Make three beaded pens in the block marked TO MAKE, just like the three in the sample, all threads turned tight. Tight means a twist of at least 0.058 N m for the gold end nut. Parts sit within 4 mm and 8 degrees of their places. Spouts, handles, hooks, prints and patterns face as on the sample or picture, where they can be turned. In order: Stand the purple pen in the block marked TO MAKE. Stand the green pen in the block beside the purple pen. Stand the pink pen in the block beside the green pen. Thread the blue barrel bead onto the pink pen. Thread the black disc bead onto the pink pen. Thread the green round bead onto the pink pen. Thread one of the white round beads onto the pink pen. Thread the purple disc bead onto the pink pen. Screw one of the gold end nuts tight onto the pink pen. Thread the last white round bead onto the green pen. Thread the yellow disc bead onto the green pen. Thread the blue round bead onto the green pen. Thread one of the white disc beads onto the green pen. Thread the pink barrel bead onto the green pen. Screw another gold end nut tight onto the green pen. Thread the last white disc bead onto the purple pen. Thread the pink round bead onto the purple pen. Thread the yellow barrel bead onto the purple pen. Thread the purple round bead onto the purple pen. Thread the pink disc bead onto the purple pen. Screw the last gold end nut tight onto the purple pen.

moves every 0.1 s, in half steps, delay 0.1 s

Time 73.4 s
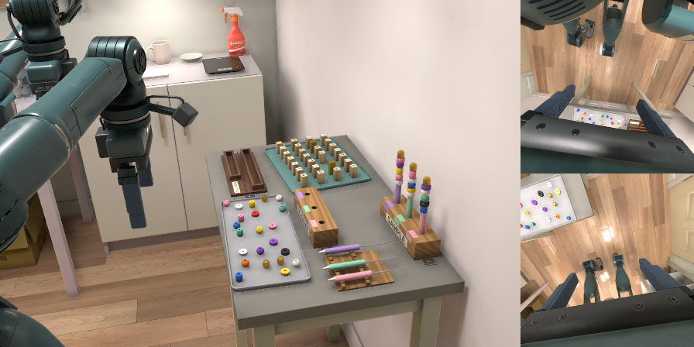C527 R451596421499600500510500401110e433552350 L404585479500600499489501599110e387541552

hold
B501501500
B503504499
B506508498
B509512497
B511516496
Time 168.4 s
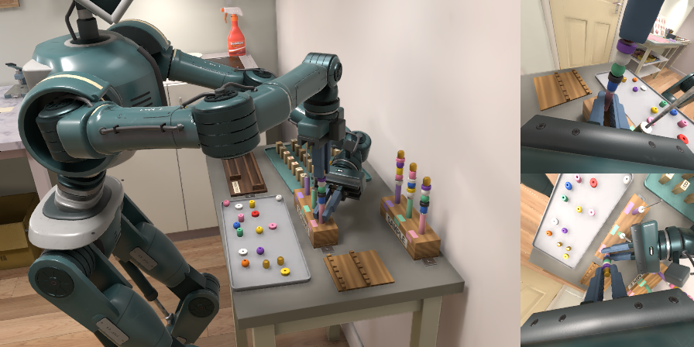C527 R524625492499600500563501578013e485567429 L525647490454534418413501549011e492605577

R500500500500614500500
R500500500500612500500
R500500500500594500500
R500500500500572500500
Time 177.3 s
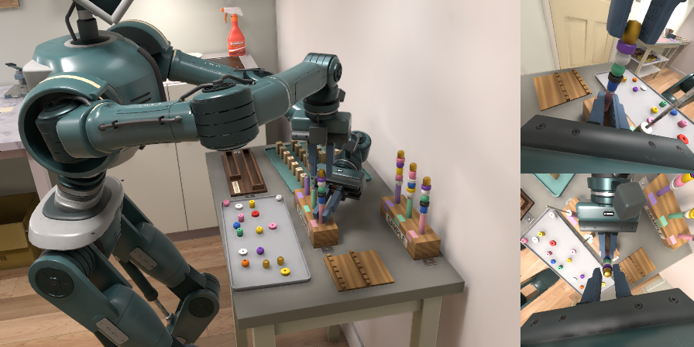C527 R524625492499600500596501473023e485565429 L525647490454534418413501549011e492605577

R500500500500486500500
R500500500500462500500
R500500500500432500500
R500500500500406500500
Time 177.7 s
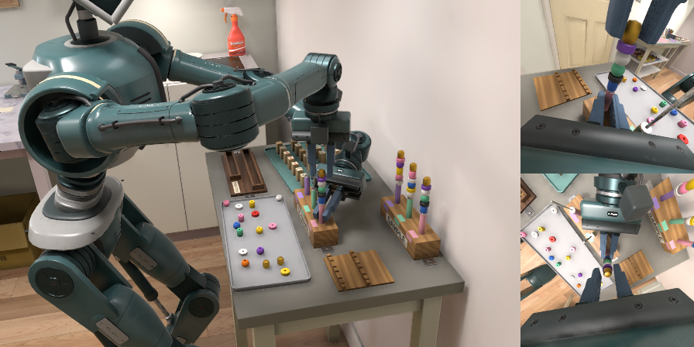C527 R524625492499600500599501485023e485565429 L525647490454534418413501549011e492605577

R500500500500392500500
R500500500500388500500
R500502500500386500500
R500500500500384500500e500502498
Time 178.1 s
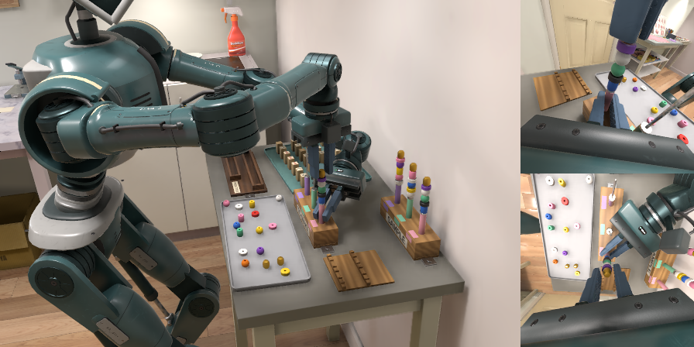C527 R524625492499600500583501555023e485567429 L525647490454534418413501549011e492605577

R500500500500384500500
R500500500500386500500
R500500500500386500500
R500500500500384500500
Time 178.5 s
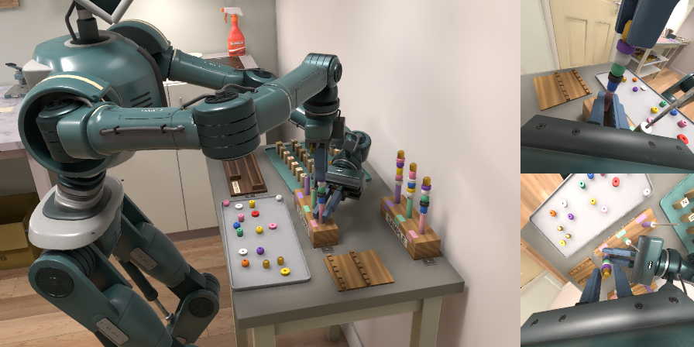C527 R524625492499600500515500599023e485568429 L525647490454534418413501549011e492605577

R500500500500386500500
R500500500500386500500
R500500500500386500500
R500500500500386500500
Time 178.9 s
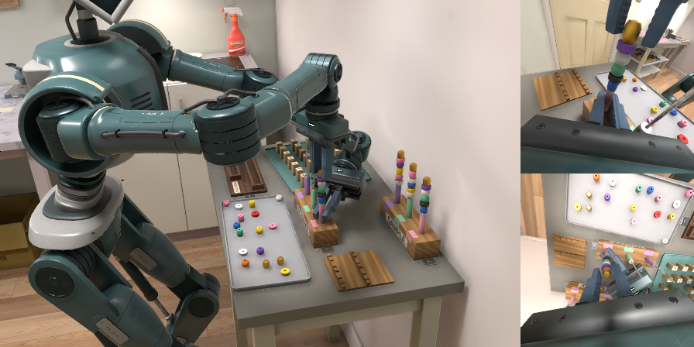C527 R524625492499600500436499577023e485570429 L525647490454534418413501549011e492605577

R500500500500384500500e500500500
R500500500500384500500
R500500500500386500500
R500502500500384500500
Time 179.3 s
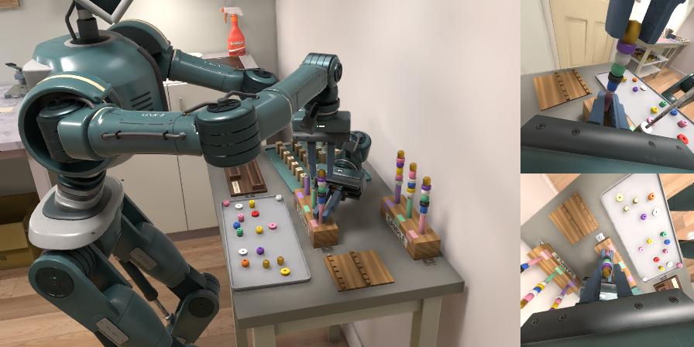C527 R524625492499600500400499505023e485571429 L525647490454534418413501549011e492605577

R500500500500384500500
R500500500500386500500
R500500500500386500500
R500500500500386500500
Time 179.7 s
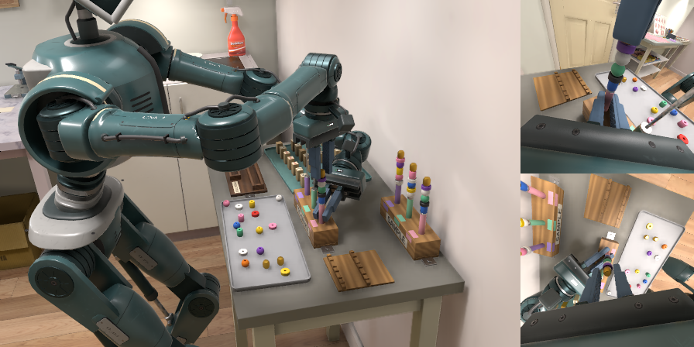C527 R524625492499600500429499429023e486573429 L525647490454534418413501549011e492605577

R500500500500386500500
R500500500500386500500
R500500500500384500500
R500500500500384500500e500498500
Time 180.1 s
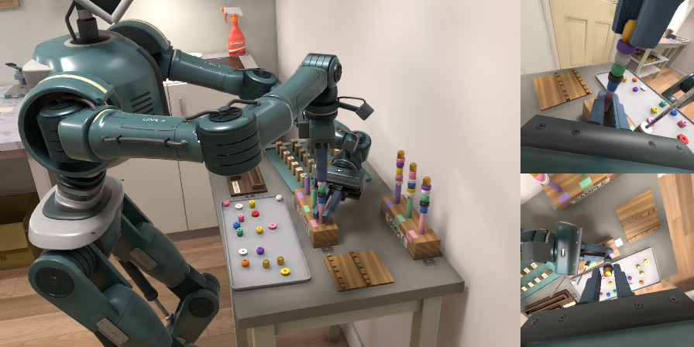C527 R524625492499600500505500400023e486574428 L525647490454534418413501549011e492605577

R500500500500396500500
R500500500500416500500
R500500500498446500500
R500500500498476500500
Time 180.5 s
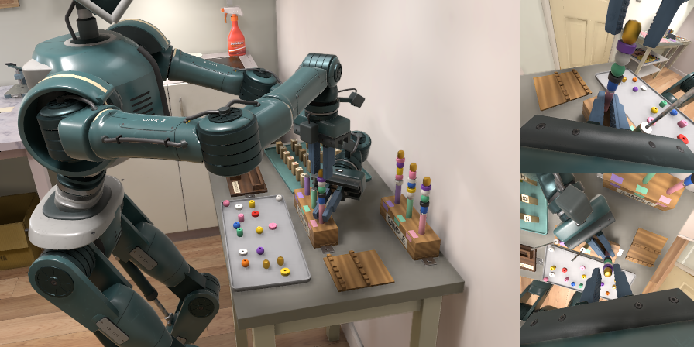C527 R524625492499600500571501430023e486574428 L525647490454534418413501549011e492605577

hold
hold
R500500500500500500484
hold
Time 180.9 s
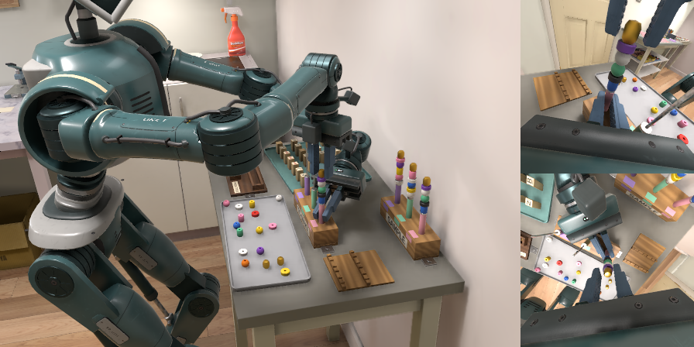C527 R524625492499600500578501438023e486574429 L525647490454534418413501549011e492605577

hold
R498500500
hold
hold
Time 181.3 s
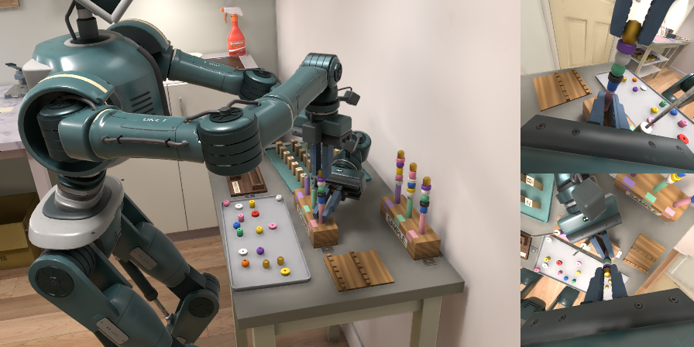C527 R524625492499600499578500438013e486574429 L525647490454534418413501549011e492605577

R500500500500512500500
R500500500500534502500
R500500500500562502500
R498500500500586500500
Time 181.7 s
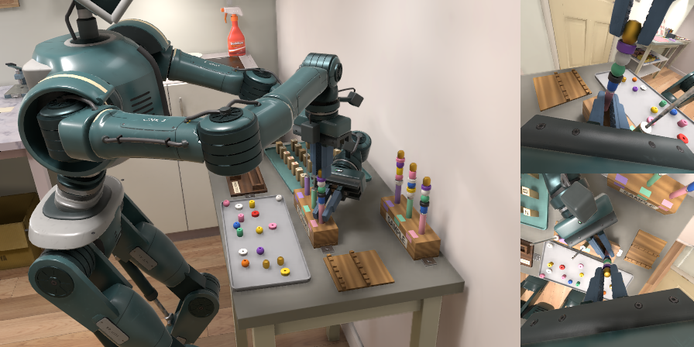C527 R524625492499600500567501426014e486574429 L525647490454534418413501549011e492605577

R498500500500598498500
R500500500500604500500
R500500500502604500500e497490497
R500500500500606500500
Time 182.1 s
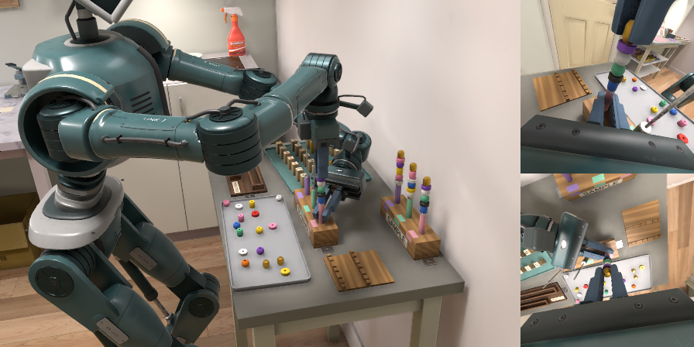C527 R524625492499600500503500400014e486574429 L525647490454534418413501549011e492605577

R500500500500596500500
R500500502500576500500
R500500502500550500500
R500500500500524500500
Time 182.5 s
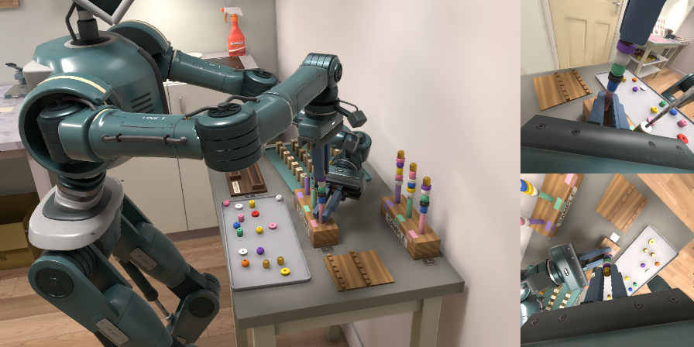C527 R524625492499600500444499417013e485573429 L525647490454533418413501549011e492605577

hold
hold
hold
R500500500500500500510 L500500500500500500511
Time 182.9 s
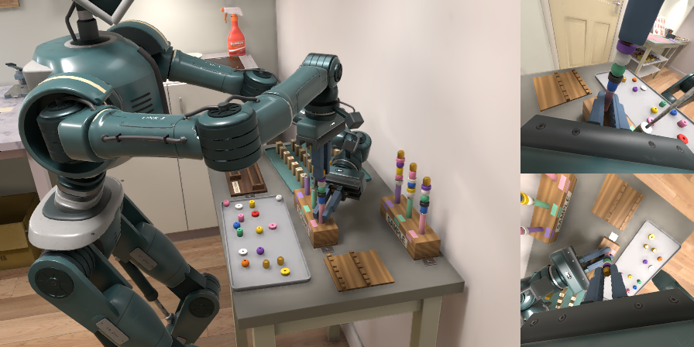C527 R524625492499600500440499420013e485573429 L525647490454534418413501549011e492605577

hold
hold
hold
R495500505 L503498505
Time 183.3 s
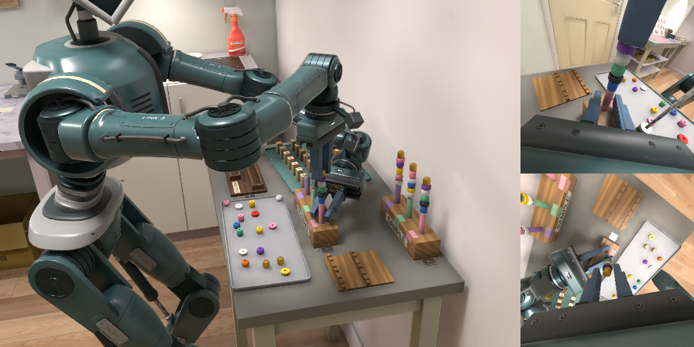C527 R524625492499600500440499420023e485573429 L525647490454534418413501549022e492605577

R484498512 L507496513
R467504527500496500500 L517488529
R450520541500488500500 L526482547
R439540554500478500500 L530482565
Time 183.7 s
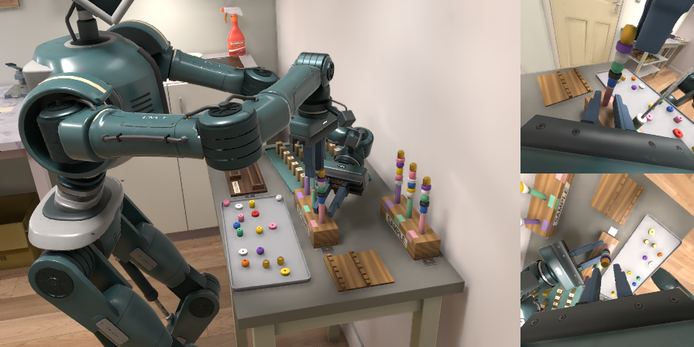C527 R519625495499600500441499419023e486572429 L527645494454534418413501549022e492604578

R441552562500472500500 L525492576
R447560569500468500500 L508498574
R452564574500466500500 L485502557
R462564578500466500503 L474502535
